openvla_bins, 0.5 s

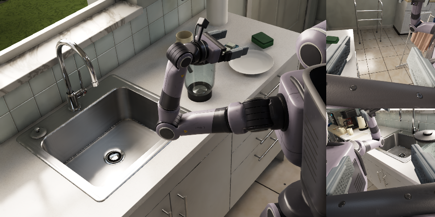R 577 -277 1338, -97 24 -5, -19 -61 77, 94. L 220 -209 1291, 83 -27 49, 54 60 -59, 94. Camera 1085, -8 -76 -64

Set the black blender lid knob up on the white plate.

128 128 128 128 128 128 255 144 103 154 83 128 134 255
